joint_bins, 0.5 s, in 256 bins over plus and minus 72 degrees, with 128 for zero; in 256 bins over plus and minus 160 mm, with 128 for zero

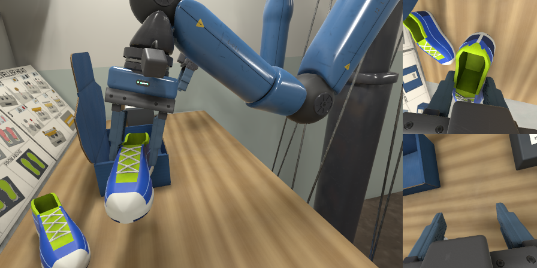R joints 14 -5 142 16 -110 -2, 427 -242 179, 47 15 -87, 0 -99 -17, 81. L joints 2 24 104 -8 -112 -106, 593 266 167, 26 14 -95, -96 18 -24, 46. Torso joints 726. Base. Camera 576 614 322, -23 -91 -35, -96 26 -3

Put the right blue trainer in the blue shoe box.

129 128 128 128 128 128 219 120 129 128 125 127 136 98 128 128 128 128
